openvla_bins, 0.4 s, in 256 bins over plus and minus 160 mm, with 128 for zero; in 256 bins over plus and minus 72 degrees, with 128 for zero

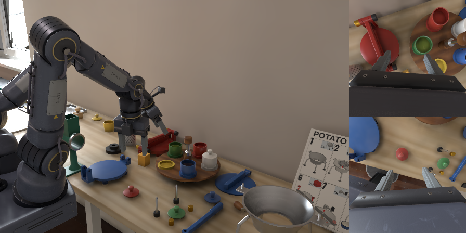R -141 115 1131, 2 91 41, 94 12 -31, 70. L -60 49 1428, 42 77 48, 42 31 -85, 80. Base. Camera 687, 1 -94 -34

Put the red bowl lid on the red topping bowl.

121 151 146 135 102 118 101 63 100 146 128 125 127 186 128 128 128
